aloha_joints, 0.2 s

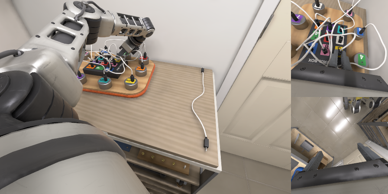R joints -6 116 28 105 -60 101 -154, 343 -381 292, 0 0 -100, 0 100 0, 110. L joints 101 57 -124 54 70 -94 -62, 423 645 100, -36 61 -71, 86 51 0, 12. Torso joints 346. Base. Head 49 44. Camera 94 62 424, 48 55 -69, 75 -66 0
[1.761, 0.995, -2.169, 0.940, 1.215, -1.638, -1.086, 0.11, -0.110, 2.019, 0.480, 1.829, -1.039, 1.768, -2.694, 1.00, 0.346, 0.000, 0.000, 0.000, 0.850, 0.759]

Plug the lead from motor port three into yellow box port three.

[1.754, 0.994, -2.166, 0.933, 1.222, -1.631, -1.091, 0.00, -0.112, 2.022, 0.481, 1.828, -1.037, 1.767, -2.694, 1.00, 0.346, 0.000, 0.000, 0.000, 0.849, 0.759]
